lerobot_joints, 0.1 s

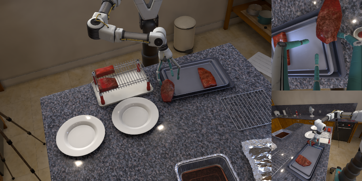R joints 86 30 -96 103 -110 66 30, 531 39 58, 31 22 -93, -61 -70 -37, 92, tips 0 -37 199, 71 41 198, -33 19 199. Torso joints 448. Base. Camera 1710 -300 1258, -68 6 -73, 16 98 -7
{"j1.pos": 86.0, "j2.pos": 29.6, "j3.pos": -96.0, "j4.pos": 102.7, "j5.pos": -110.4, "j6.pos": 66.2, "j7.pos": 29.7, "grip.pos": 53, "thumb_x.pos": 0.0, "thumb_y.pos": -37.0, "thumb_z.pos": 198.5, "index_x.pos": 71.1, "index_y.pos": 41.4, "index_z.pos": 198.5, "middle_x.pos": -33.1, "middle_y.pos": 19.2, "middle_z.pos": 198.7, "t1.pos": 447.9, "forward.pos": 0.0, "left.pos": 0.0, "turn_left.pos": 0.0}

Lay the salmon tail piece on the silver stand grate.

{"j1.pos": 85.7, "j2.pos": 28.2, "j3.pos": -98.0, "j4.pos": 105.6, "j5.pos": -115.8, "j6.pos": 66.1, "j7.pos": 32.1, "grip.pos": 25, "thumb_x.pos": 0.0, "thumb_y.pos": -14.0, "thumb_z.pos": 193.5, "index_x.pos": 32.1, "index_y.pos": 18.4, "index_z.pos": 200.5, "middle_x.pos": -3.1, "middle_y.pos": 2.2, "middle_z.pos": 190.7, "t1.pos": 448.8, "forward.pos": 0.1, "left.pos": 0.0, "turn_left.pos": 0.0}
